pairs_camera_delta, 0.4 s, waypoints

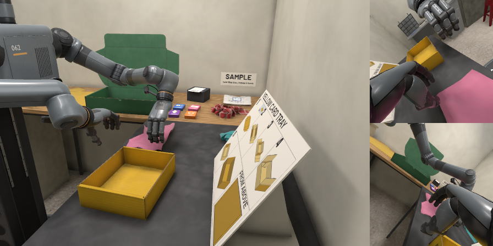R -277 36 855, 11 71 70, 27 -70 67, 57, tips 17 10 124, 27 84 125, 6 84 124, -16 84 121. L -107 50 946, -1 94 35, 21 -34 91, 37, tips 17 -20 124, 26 -73 125, 6 -73 125, -15 -74 121. Base. Camera 444, 1 -93 -35

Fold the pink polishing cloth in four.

R: position x=+8 y=-11 z=+18 rotation rx=-1.8 ry=-1.1 rz=+0.0 grip=-1 thumb thumb_x=+0 thumb_y=+0 thumb_z=+0 index index_x=+0 index_y=+0 index_z=+0 middle middle_x=+0 middle_y=+0 middle_z=+0 ring ring_x=+0 ring_y=+0 ring_z=+0 | L: position x=+7 y=-32 z=-5 rotation rx=+0.0 ry=-1.8 rz=-0.8 thumb thumb_x=+0 thumb_y=+0 thumb_z=+0 index index_x=+0 index_y=+0 index_z=+0 middle middle_x=+0 middle_y=+0 middle_z=+0 ring ring_x=+0 ring_y=+0 ring_z=+0
